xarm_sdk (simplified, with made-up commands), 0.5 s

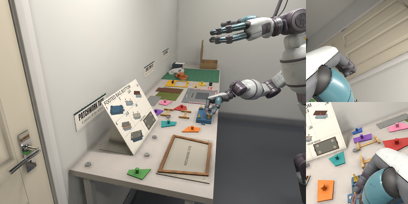R 753 -76 61, 37 66 -66, 82 -56 -9, 0, tips 21 48 153, 24 69 155, 9 54 88. L 839 366 588, 89 -45 -9, -43 -88 19, 119, tips 21 14 152, 30 -130 154, 6 -130 154. Base. Camera 1038 1205 636, 5 -93 -36, -100 -5 -1
right.set_servo_cartesian([753.4, -75.8, 60.8, -171.8, -48.5, 49.6])
right.set_gripper_position(0)
right.move_thumb(20.9, 47.6, 153.0)
right.move_index(24.4, 68.9, 155.0)
right.move_middle(8.5, 54.4, 88.3)
left.set_servo_cartesian([839.0, 365.7, 587.6, 114.6, -77.7, 38.9])
left.set_gripper_position(850)
left.move_thumb(21.4, 13.5, 151.9)
left.move_index(29.9, -129.6, 153.6)
left.move_middle(5.8, -130.1, 154.5)
base.move(0.0, 0.0, 0.0)

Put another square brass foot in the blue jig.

right.set_servo_cartesian([753.4, -75.8, 53.8, -171.6, -48.6, 49.5])
right.set_gripper_position(3)
right.move_thumb(21.3, 50.8, 152.2)
right.move_index(24.4, 66.8, 154.7)
right.move_middle(8.5, 54.3, 89.0)
left.set_servo_cartesian([839.0, 365.9, 587.7, 114.6, -77.7, 38.9])
left.move_thumb(21.3, 13.5, 151.9)
left.move_index(29.9, -129.5, 153.6)
left.move_middle(5.8, -130.0, 154.5)
